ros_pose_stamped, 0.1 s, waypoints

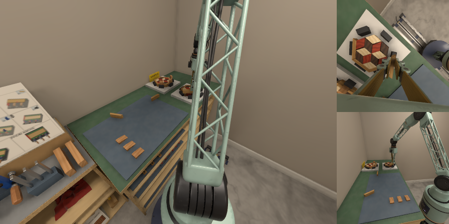R 398 -652 133, 1 2 -100, -56 83 2, 15. Base. Head -52 41. Camera 32 143 601, 47 -59 -66, -79 -62 0
pose: {position: {x: 0.3980, y: -0.6525, z: 0.1326}, orientation: {x: -0.293, y: 0.956, z: 0.011, w: 0.008}}
gripper: {position: 0.0149}
base: {forward: 0.0000, left: 0.0000, turn_left: 0.000}
head: {pan: -0.905, tilt: 0.716}

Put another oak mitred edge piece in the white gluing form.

pose: {position: {x: 0.3825, y: -0.6777, z: 0.1244}, orientation: {x: -0.260, y: 0.966, z: 0.001, w: 0.001}}
gripper: {position: 0.0103}
base: {forward: 0.0000, left: -0.0005, turn_left: 0.000}
head: {pan: -0.893, tilt: 0.723}
